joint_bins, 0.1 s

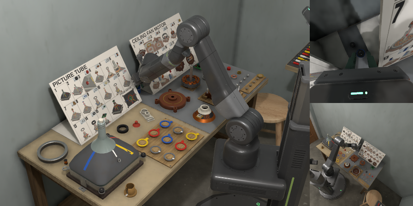R joints 26 45 88 -30 21 46, 584 -359 37, 35 -37 -86, -72 -69 0, 32. Torso joints 333. Base. Camera 152 1361 1198, 16 -80 -58, -98 -20 0

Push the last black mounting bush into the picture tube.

128 128 129 125 127 131 49 128 128 128 128
